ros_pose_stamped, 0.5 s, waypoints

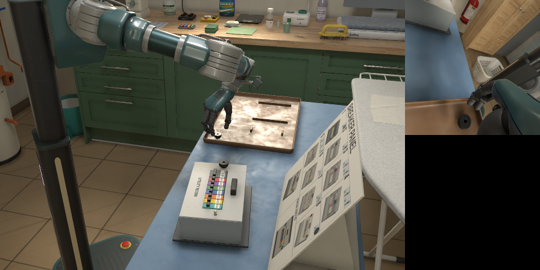R 418 -199 41, -1 0 -100, -99 -15 1, 50, tips 15 14 125, 24 79 126, 6 79 125, -10 40 66, -21 39 60. Base. Camera -200 -1265 695, 41 78 -48, 88 -47 -1
pose: {position: {x: 0.4180, y: -0.1990, z: 0.0412}, orientation: {x: 0.760, y: -0.650, z: -0.003, w: 0.003}}
gripper: {position: 0.0500}
thumb: {thumb_x: 0.0149, thumb_y: 0.0140, thumb_z: 0.1246}
index: {index_x: 0.0242, index_y: 0.0786, index_z: 0.1258}
middle: {middle_x: 0.0063, middle_y: 0.0795, middle_z: 0.1251}
ring: {ring_x: -0.0102, ring_y: 0.0404, ring_z: 0.0661}
little: {little_x: -0.0213, little_y: 0.0388, little_z: 0.0600}
base: {forward: 0.0000, left: 0.0000, turn_left: 0.000}

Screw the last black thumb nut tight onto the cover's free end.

pose: {position: {x: 0.4170, y: -0.1983, z: 0.0375}, orientation: {x: 0.760, y: -0.650, z: -0.002, w: 0.001}}
gripper: {position: 0.0351}
thumb: {thumb_x: 0.0149, thumb_y: 0.0237, thumb_z: 0.1246}
index: {index_x: 0.0236, index_y: 0.0679, index_z: 0.1258}
middle: {middle_x: 0.0063, middle_y: 0.0699, middle_z: 0.1251}
ring: {ring_x: -0.0102, ring_y: 0.0406, ring_z: 0.0659}
little: {little_x: -0.0210, little_y: 0.0387, little_z: 0.0599}
